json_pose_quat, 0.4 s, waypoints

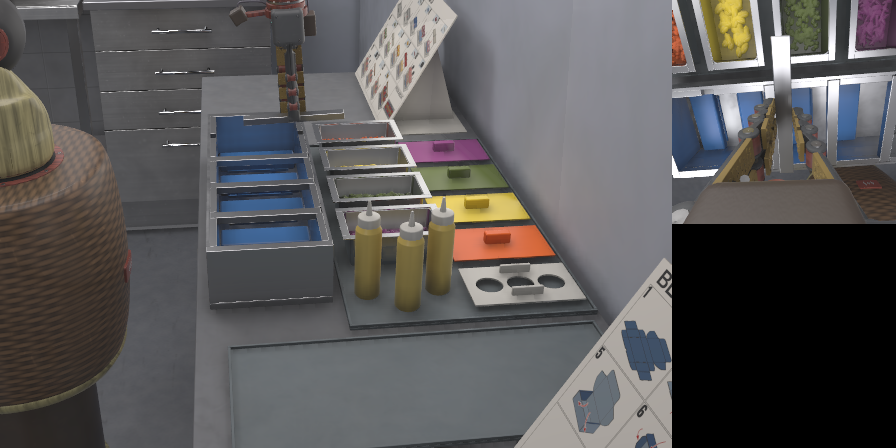R 473 232 203, 5 -1 -100, 1 -100 1, 19. Base. Camera 424 -1225 749, 8 88 -47, 100 -8 1
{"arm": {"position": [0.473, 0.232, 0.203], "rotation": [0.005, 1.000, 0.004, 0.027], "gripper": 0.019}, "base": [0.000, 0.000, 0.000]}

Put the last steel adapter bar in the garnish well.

{"arm": {"position": [0.411, 0.355, 0.170], "rotation": [-0.003, 1.000, 0.009, 0.029], "gripper": 0.011}}
